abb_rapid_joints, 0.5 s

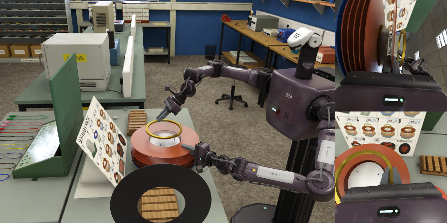R joints 93 53 -84 98 -65 -30 128, 663 -252 1024, 70 -5 -71, -4 -100 3, 9. L joints 46 38 -70 95 2 8 145, 600 -50 965, 53 -85 -1, 0 -1 100, 2. Torso joints 687. Base. Camera 1022 968 1680, -28 -85 -44, -95 30 2
T_ROB_R: MoveAbsJ [92.6,53.2,-84.1,97.8,-64.7,-29.9,127.8], vmax, fine, tool0;
T_ROB_R: g_MoveTo 9.0;
T_ROB_L: MoveAbsJ [46.0,38.5,-70.1,94.6,1.9,8.4,145.4], vmax, fine, tool0;
T_ROB_L: g_MoveTo 1.6;
Set_torso [687.0];
Set_base [0.0,0.0,0.0];

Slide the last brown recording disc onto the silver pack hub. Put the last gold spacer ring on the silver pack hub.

T_ROB_R: MoveAbsJ [87.0,52.8,-85.6,98.5,-57.4,-32.9,126.3], vmax, fine, tool0;
T_ROB_R: g_MoveTo 0.0;
T_ROB_L: MoveAbsJ [44.2,37.3,-70.4,92.3,3.7,10.6,143.7], vmax, fine, tool0;
T_ROB_L: g_MoveTo 0.0;
Set_base [0.0,0.1,0.0];
